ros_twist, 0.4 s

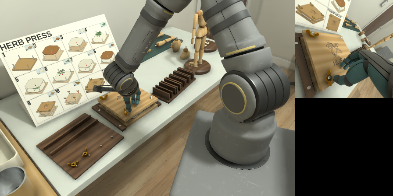R 399 -132 64, 0 0 -100, 6 -100 0, 29, tips 14 19 104, 18 60 105, 3 61 105. Base. Camera 112 434 586, 30 -73 -61, -93 -36 -2

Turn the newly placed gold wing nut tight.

twist: {linear: {x: 0.075, y: 0.023, z: -0.002}, angular: {x: 0.00, y: 0.00, z: 0.00}}
gripper: {position: 0.029}
thumb: {thumb_x: 0.000, thumb_y: 0.000, thumb_z: 0.000}
index: {index_x: 0.000, index_y: 0.000, index_z: 0.000}
middle: {middle_x: 0.000, middle_y: 0.000, middle_z: 0.000}
cmd_vel: {linear: {x: 0.000, y: 0.000}, angular: {z: 0.000}}
